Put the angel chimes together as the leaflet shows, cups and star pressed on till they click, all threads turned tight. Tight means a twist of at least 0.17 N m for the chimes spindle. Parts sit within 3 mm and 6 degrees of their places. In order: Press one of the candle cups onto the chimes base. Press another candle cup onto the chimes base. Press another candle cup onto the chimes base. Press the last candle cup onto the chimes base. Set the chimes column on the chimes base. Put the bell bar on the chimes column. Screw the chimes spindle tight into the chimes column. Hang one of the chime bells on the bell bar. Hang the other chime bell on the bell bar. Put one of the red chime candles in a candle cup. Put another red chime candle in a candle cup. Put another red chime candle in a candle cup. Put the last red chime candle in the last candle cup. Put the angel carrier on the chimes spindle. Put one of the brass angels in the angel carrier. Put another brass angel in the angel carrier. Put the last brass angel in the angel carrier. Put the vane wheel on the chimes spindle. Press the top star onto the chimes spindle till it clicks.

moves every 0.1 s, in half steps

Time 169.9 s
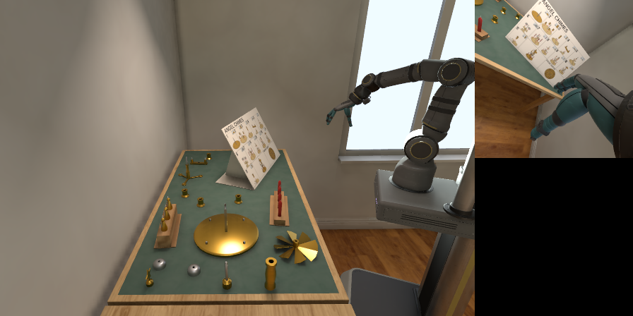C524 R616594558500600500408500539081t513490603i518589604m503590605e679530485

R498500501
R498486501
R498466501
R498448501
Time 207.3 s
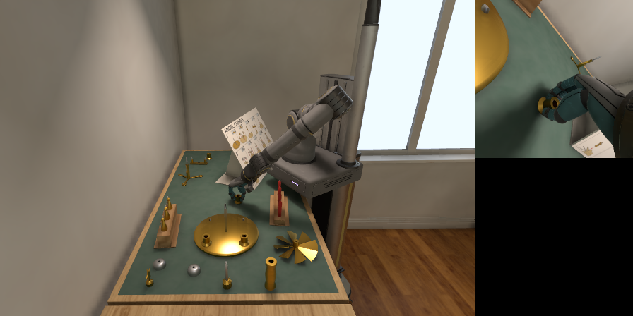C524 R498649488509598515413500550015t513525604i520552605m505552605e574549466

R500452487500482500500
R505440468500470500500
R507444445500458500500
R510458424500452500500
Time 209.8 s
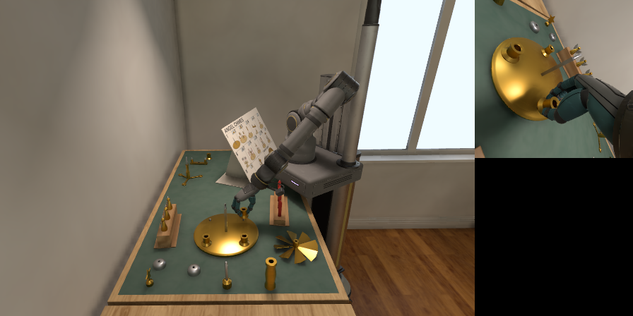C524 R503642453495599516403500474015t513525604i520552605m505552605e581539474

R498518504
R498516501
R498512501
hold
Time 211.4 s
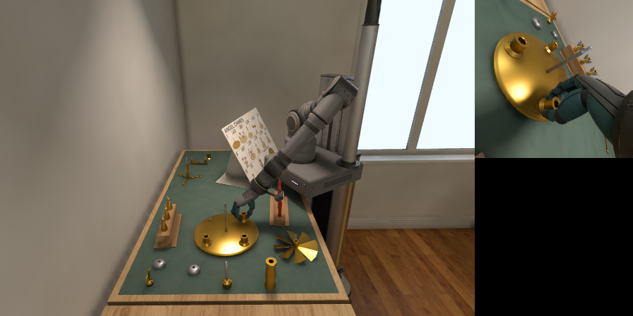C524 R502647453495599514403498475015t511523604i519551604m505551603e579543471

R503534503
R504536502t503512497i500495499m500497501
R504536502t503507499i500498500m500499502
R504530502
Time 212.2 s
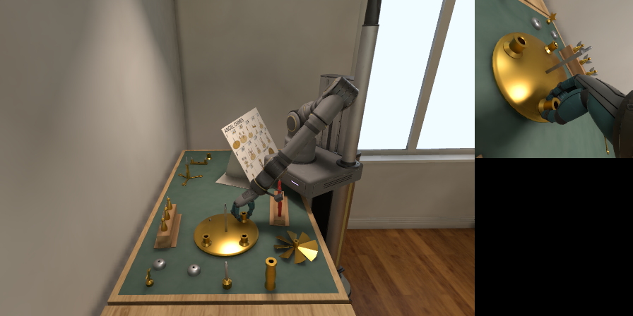C524 R502647453494599513403497475016t511521605i520550605m505549603e580543471

Rt502510498
Rt502512498m500499501
R499502498t503513497i500497499m500499500
R503496500502498496500
R506494501t503515496m500497499
R504494502
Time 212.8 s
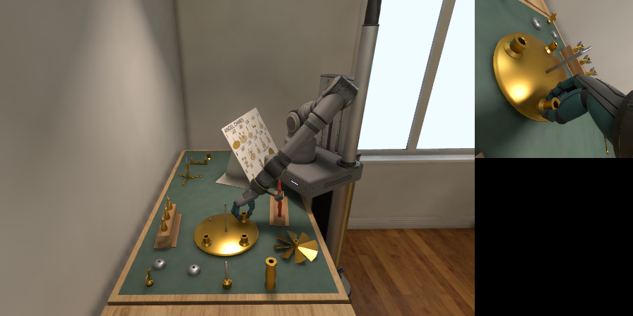C524 R502647453495599514403499474015t511523604i520551605m505551604e579542472

Rt502515496i499494498m500493497
R500496500i498492498m500492497
R500496500499500498500
Rt502515496i498491497m500491496
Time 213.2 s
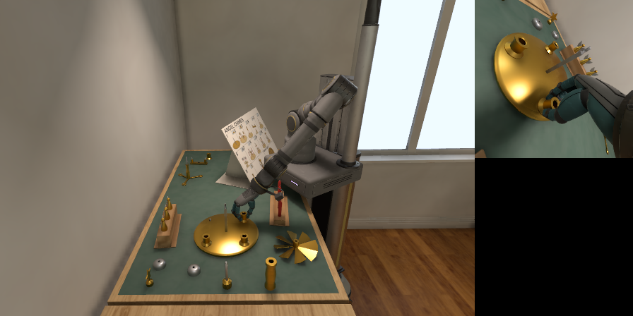C524 R502646453496599514403499474014t511524604i520551605m505551605e579542472

R500498500
hold
Rt502512497i499493498m500493497
R500500500t501505499i500497499m500497499
R500502500t500499500i500501500m500501500
Rt500499500i500501500m500501500
R500502500t500498500i499502500m500502500
Rt500498500i500502500m500502500
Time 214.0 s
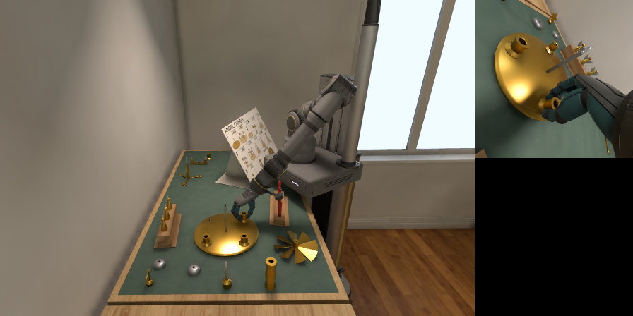C524 R502647453496599514403500474019t511522605i520554606m505554605e579541472

Rt500495500i500506500m500505500
Rt501495500i500508500m500509500
hold
Rt501498500m500504500
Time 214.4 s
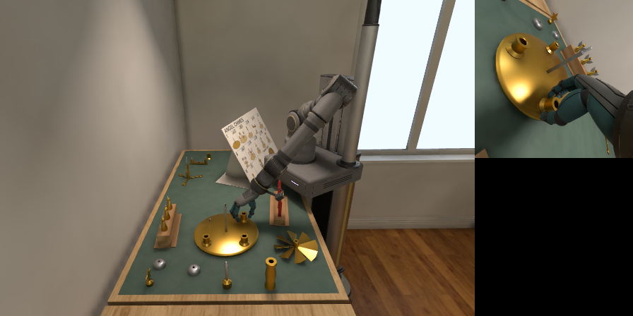C524 R502647453496599514403500474032t512517605i520561606m505562605e579541472

hold
R497500503t501500500m500499500
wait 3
R498480501
R497458503
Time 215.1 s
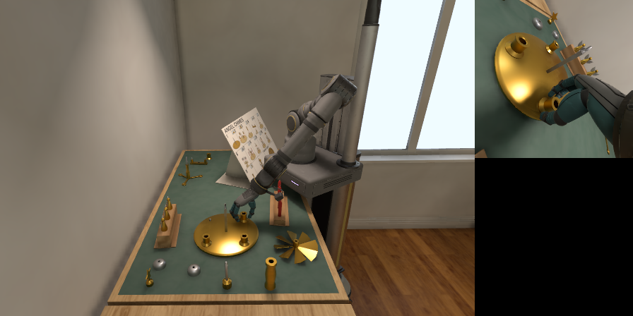C524 R502646453496599514403500474032t512517605i520562606m505561605e579541472

R495428504500506500500
R492408509500510500500
R482390520502516499500
R469382535502520499500
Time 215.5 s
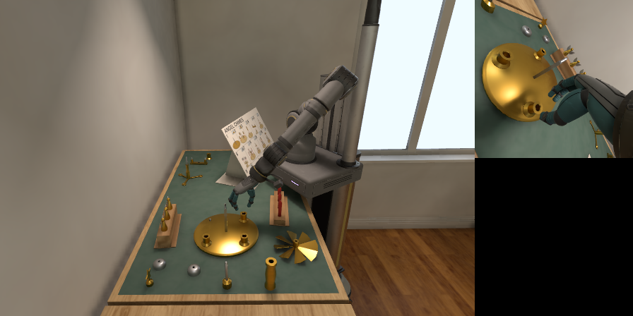C524 R501633454496599514402499478032t513517605i520562606m505561605e582534480

R449392557502522499500
R433410576501522502500
R418438593503522500500
R410462602503524500500
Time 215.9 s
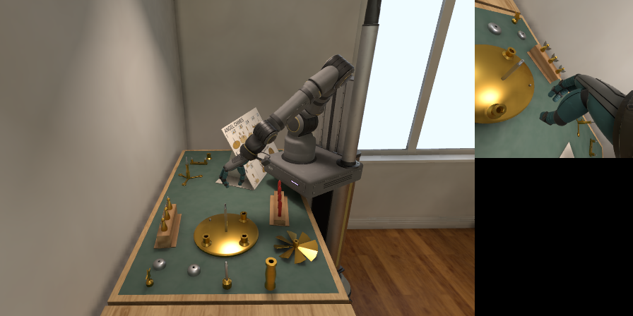C524 R492617464498599514400500490032t513517605i520562606m505561605e579527488

R404482607502524499500
R403494608501522502500
R404498610501522502500
R407500610501522502500
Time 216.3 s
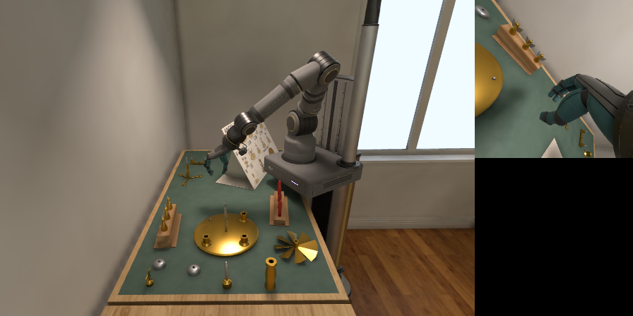C524 R477615482501599515400500503032t513517605i520562606m505561605e567525488

R412500614500522500500
R416500618500522500500
R424500625500522500500
R430500630501522502500
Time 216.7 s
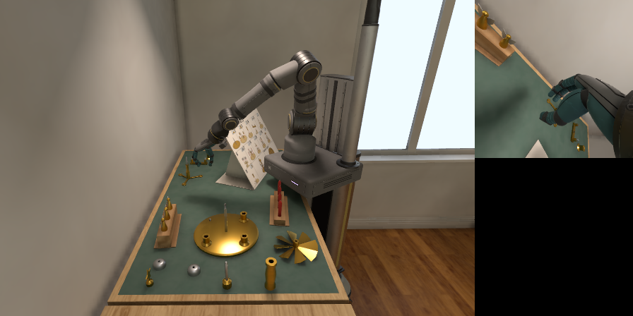C524 R463615501503599515401501516032t513517605i520562606m505561605e553524490

R440500632501522502500
R448500636501524502500
R458500638500524500500
R465500640500522500500
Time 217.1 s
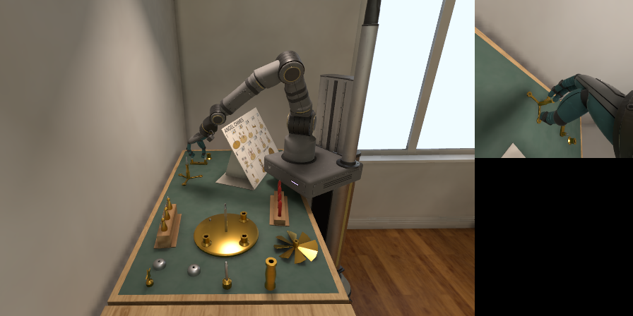C524 R454615522505599515404500529032t513517605i520562606m505561605e541525496

R475500642500522500500
R484500645503522500500
R494500644503522500500
R500500645502522499500
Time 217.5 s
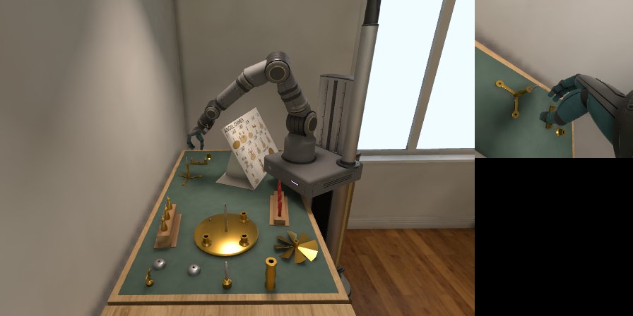C524 R451615546507599515408500540032t513517605i520562606m505561605e533525505

R507500644500522500500
R509500643500524500500
R511502643501522502500
R513506642500522500500
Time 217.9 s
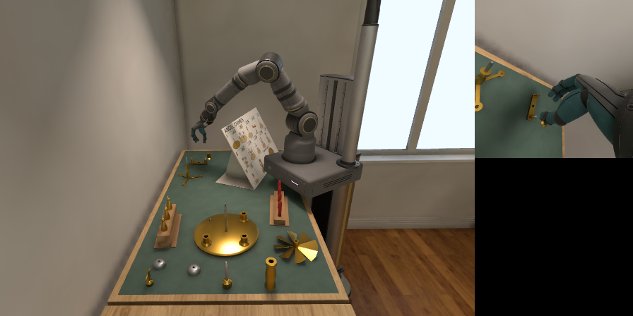C524 R452615569509599514414501552032t513517605i520562606m505561605e527526515

R512522640502522499500
R511542630502522499500
R509568609502522499500
R506584583501520502500
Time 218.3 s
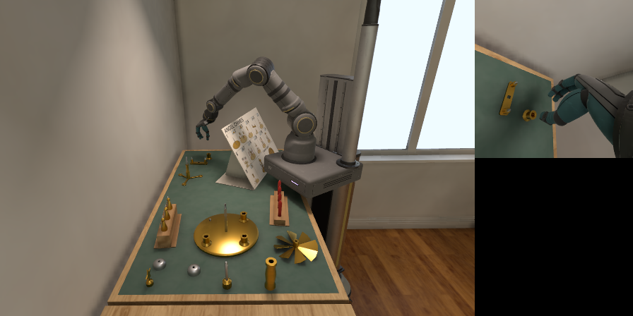C524 R454621591512598513421501562032t513517605i520562606m505561605e519532526

R505590553501518502500
R503586529501516502500
R502572512500512500500
R500556503500508500500
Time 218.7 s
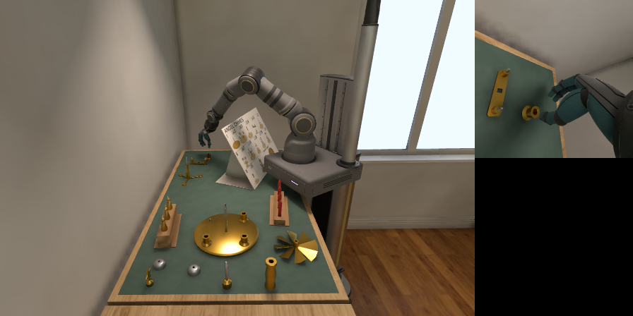C524 R455635598512598512428501569032t513517605i520562606m505561605e512541530

R500534500
hold
R500504500500502500500
hold
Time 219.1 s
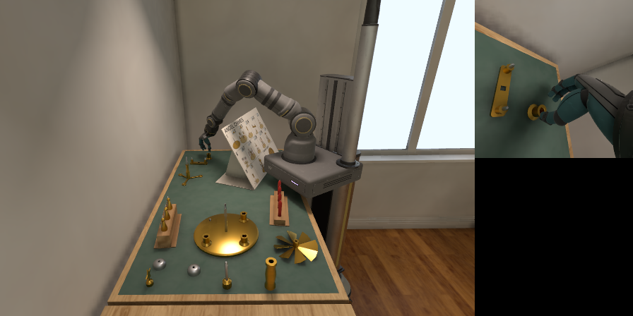C524 R455639598513599512429501570032t513517605i520562606m505561605e510543530

hold
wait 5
R500500497
R502500496
hold
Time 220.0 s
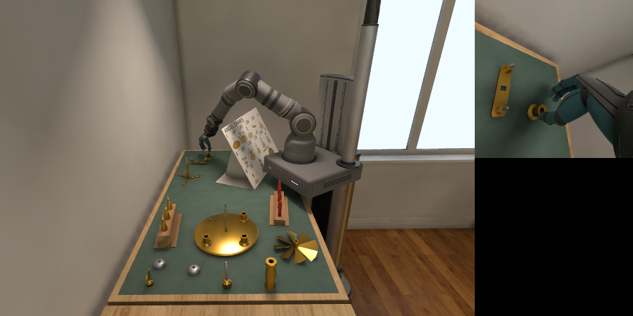C524 R455640598513598512429501571032t513517605i520562606m505561605e509543530

hold
hold
R504516502
R507534502
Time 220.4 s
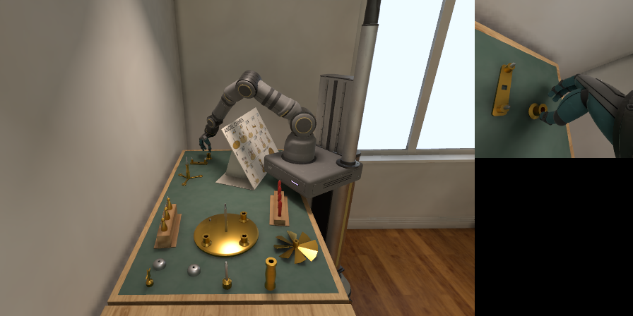C524 R455641598513598512429501571032t513517605i520562606m505561605e509543530

R509550505
R508552506t500503500i500496500m500498501
R507544505t500505500i500494500m500496501
R505534503t500505500i500494500m500495500
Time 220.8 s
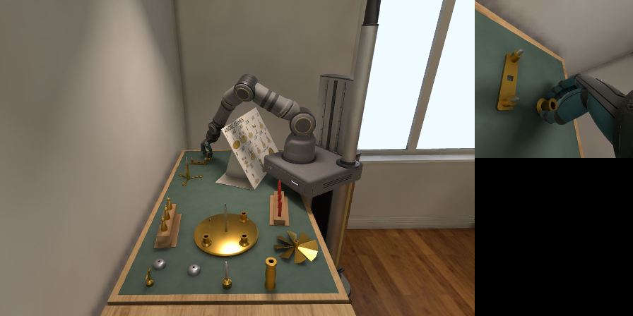C524 R457649599513598512429501571025t513520605i520558606m505559606e507547532

R503520500t500505500i500494500m500494500
Rt500505500i500494500m500494500
Rt500504500i500494500m500494500
Rt500501499i500498499m500498499
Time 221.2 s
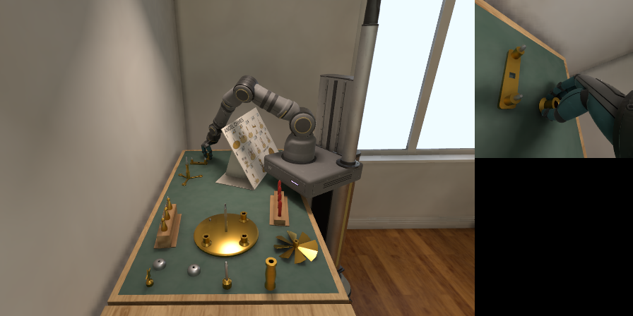C524 R457650599513598512429501571017t513523605i520552606m505554606e507549533

Rt501507498i499497499m500496498
Rt501514496i499495498m500494497
Rt502518495i499493498m500493497
R500498500
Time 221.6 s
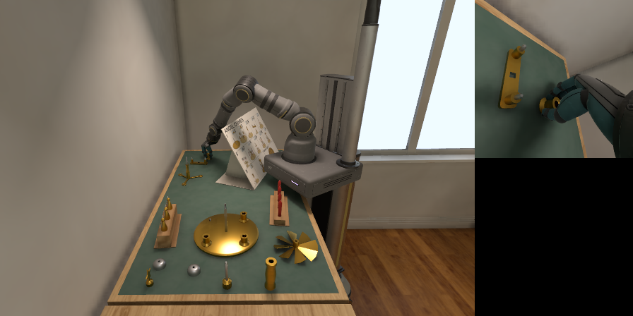C524 R457650599513598512429501571016t513525604i520552605m506553605e507549533

R500482500i499492498m499492497
R498462501
R498428501i498492497
R499402498t501510497i498494498m500494498
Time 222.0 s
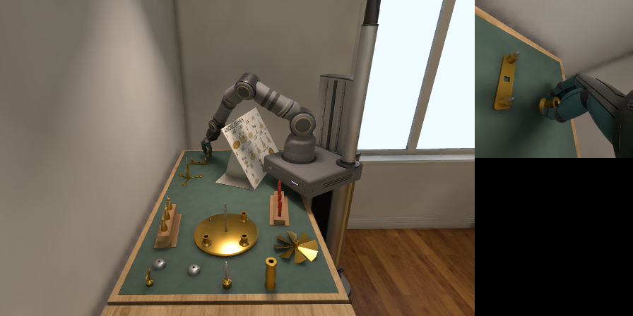C524 R457644599513599512429501571014t513525604i520552606m505553605e508546532

R499378496501496502500t501511497
R498368488500490500500t501513496i499493498m500493497
R496370464500484500500t501515495i499492497
R492386434502478499500t501516495m500492497
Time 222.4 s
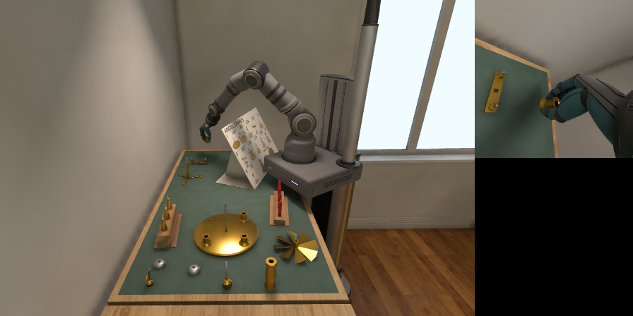C524 R456623596512599512425500567014t513525604i520552605m505553605e517534528

R489422398500476500500
R487456374500474500500
R487482361499474498500
R486494356499474498500
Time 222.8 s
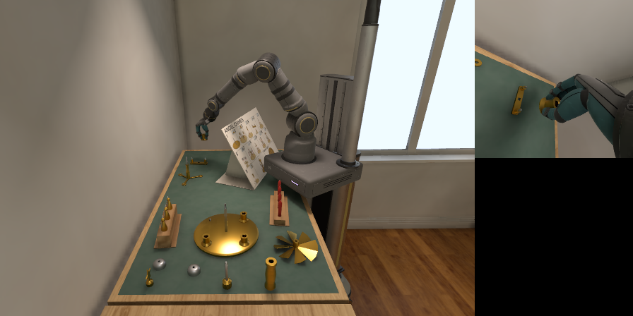C524 R454615576510598514416500555014t513525604i520552605m505553606e526527519

R486498354499474498500
R486500354500474500500t501513496i499493498m500493497
R486500354500474500500t501511497i499494499m500494498
R487500355500474500500
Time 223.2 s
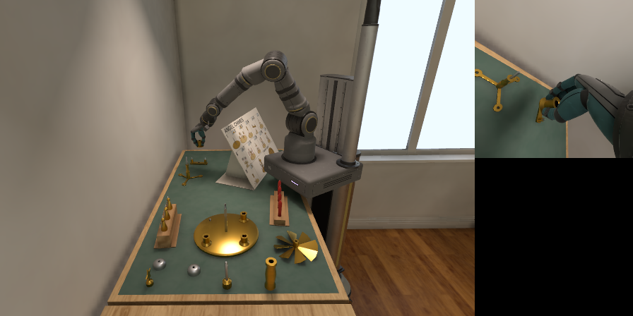C524 R452615552507598516409500542015t513525604i520552606m505553606e531525509

R489500354499474498500i499494498
R496500353499474498500m500494497
R502500354499474498500
R510498355500474500500
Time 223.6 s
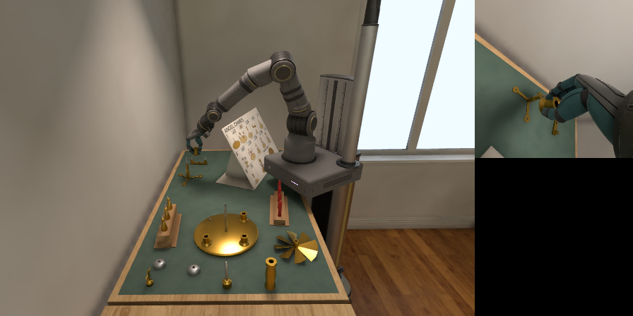C524 R451615528505598517404501528015t513525604i521551605m505553605e537524500

R517500357500474500500
R525498358500474500500t501513496i498493498m500493498
R532498360500474500500t501511497i498494498m500494498
R539498362499472498500
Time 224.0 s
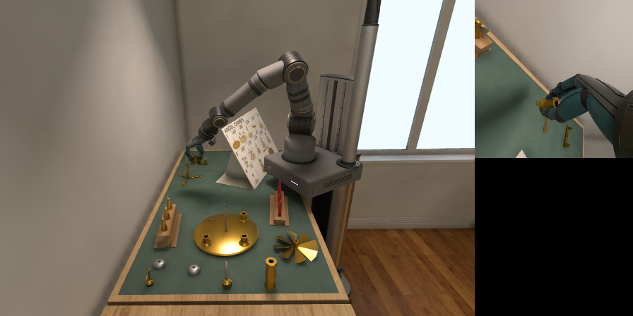C524 R455615505503598518401500514015t513525604i520552606m506553606e545525493

R542500362499472498500
R542500362499474498500
R544500361498474501500t501513496m499493497
R544500361498474501500t501514496i499493498e545512466
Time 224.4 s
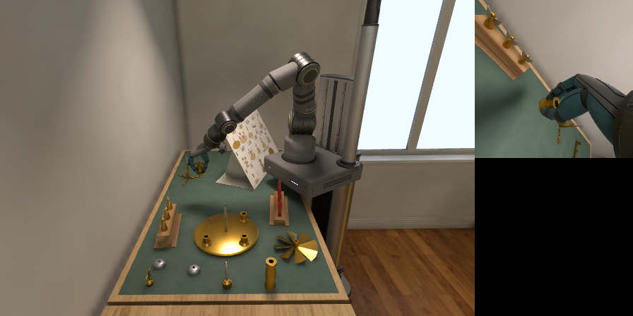C524 R463615482500598517400500499015t513525604i520552606m505553606e553525488

R545500362500474500500t501516495i499492497m499492496e541514469
R542504365499474498500e533518468
R539526375499474498500
R534554390499474498500
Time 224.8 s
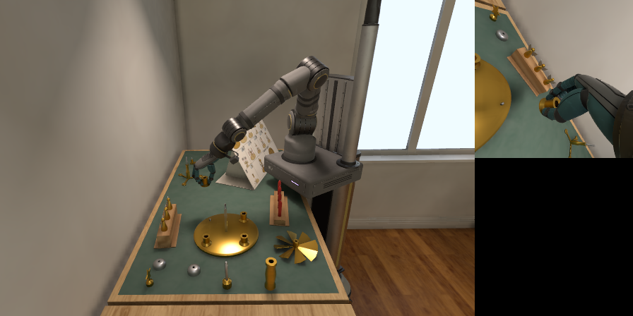C524 R470617460498598517401500484014t513525604i520551605m505553605e559528483

R523584424500478500500
R514602457500484500500
R506602485498490501500
R503592497
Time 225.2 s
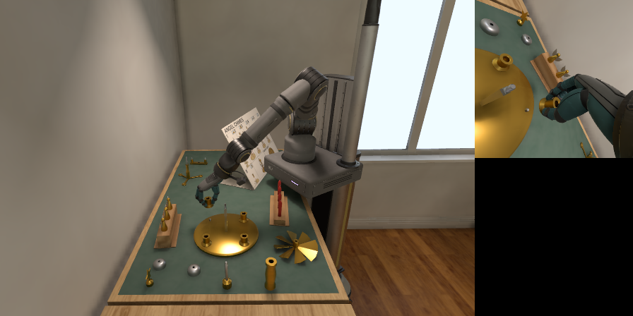C524 R472633452496598517403500475014t513525604i520551605m505553605e557536475

R498572501
R498554501
R498532501
R500516503499500498500t501511496i499495498m500495498
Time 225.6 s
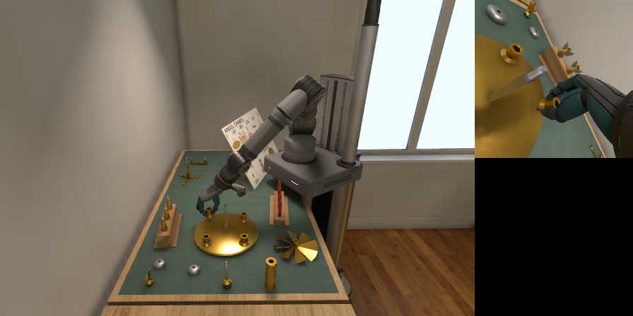C524 R472641452496598517403500474014t513525604i520551605m505553605e554541471

hold
hold
Rt501511497
hold
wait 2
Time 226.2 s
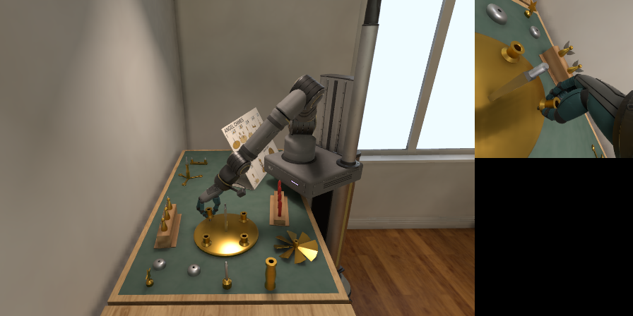C524 R472642453496599516403500474015t513525604i520552605m505553605e553541471

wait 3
R498498501
hold
hold
R503506503501500507500
R504512502503500513500
R506518501504500515500
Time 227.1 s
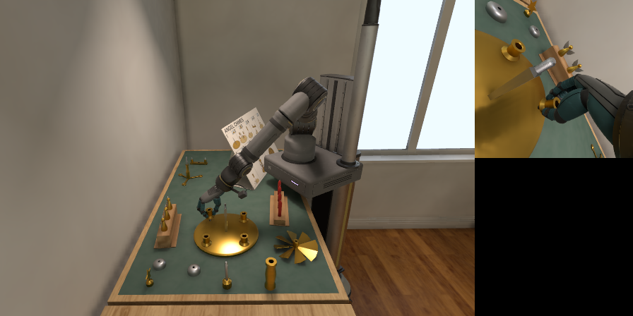C524 R473643453492598517403497474015t513525604i520552605m505553605e555543469

R503518500
R500518500
R498516501498500501500
hold
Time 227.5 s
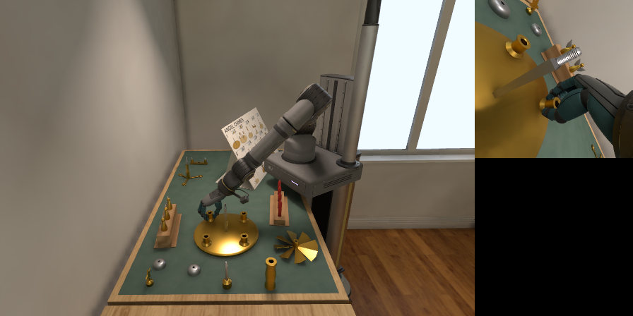C524 R473646453489598518403494475015t513525604i520552605m505553605e558547466

hold
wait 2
R498508501
R498518501
R498524501
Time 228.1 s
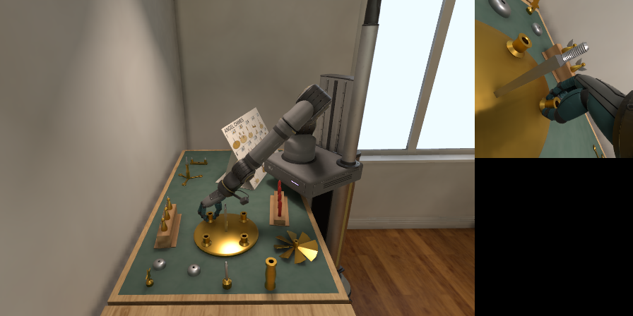C524 R473647453489598517404494474015t513525604i520551605m505553605e558548466

R501528502t501512497i499494499
R501534502t502514496i499493498m500493498
R501538502t502510498i499495499m501495499
R501542502t502507498i499497499m501497499
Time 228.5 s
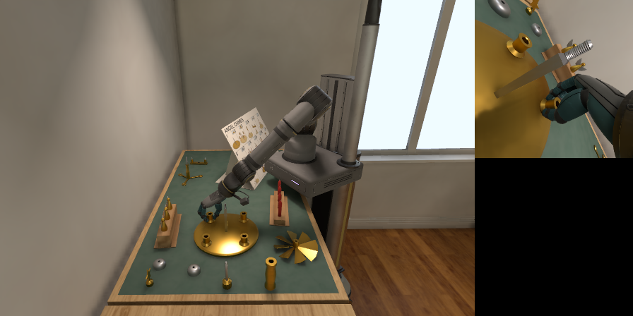C524 R472647452488598517404492475015t511524604i520551605m504553605e558549465

R500546503t502507499
hold
R496502498500500500500
R496502498
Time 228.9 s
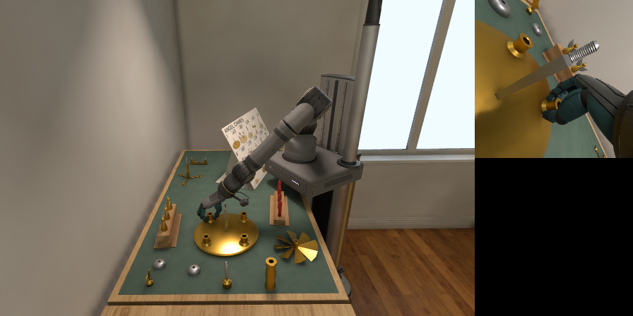C524 R472648452488598517403493475018t510523604i519552605m505554604e558550465

hold
Ri500498500
Rt504510498
hold
R498502501
R498500501
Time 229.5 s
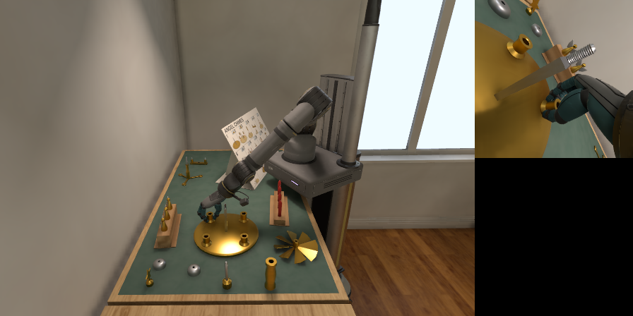C524 R472647452488598517404492475016t510522604i520550605m506553605e558549465

R500498503
R500498503
R502494506502500499500
R504492507503500497500t502510497i500497499m500495498
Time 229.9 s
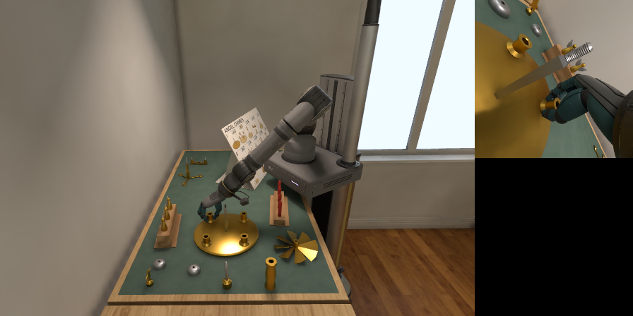C524 R472647452488598517404492475016t511523604i520550605m506554605e559549465

Rt501511497m499494498
Rt501511497i499495498m499493497
Ri498493498m499491497
Rt500511497
Rt500512497i498492498m500490496
Rt500511497i499493497m500491496
R499500506t500504499i500497499m500496499
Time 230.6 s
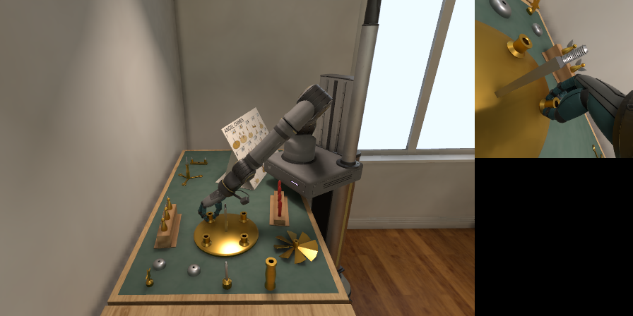C524 R473646452489598518404494474015t512526604i521551605m505554606e559548466

R499502506t500499500i500501500m499500500
Rt500499500i500502500m500501500
Rt500498500i499502500m500502500
Rt500498500i499502500m500502500
Rt500495500i499504500m500504500
